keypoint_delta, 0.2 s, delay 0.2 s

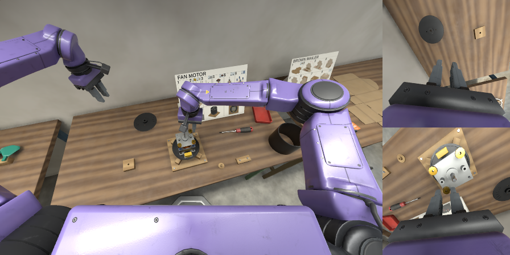R -4 525 332, 0 100 0, -100 0 9, 23. L -375 406 416, 1 100 0, -26 0 -97, 23. Base. Head 0 57. Camera 712, 0 84 54, 100 0 0

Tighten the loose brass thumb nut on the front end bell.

R500519500490501531508501470 L500500500 B500500500 E500499
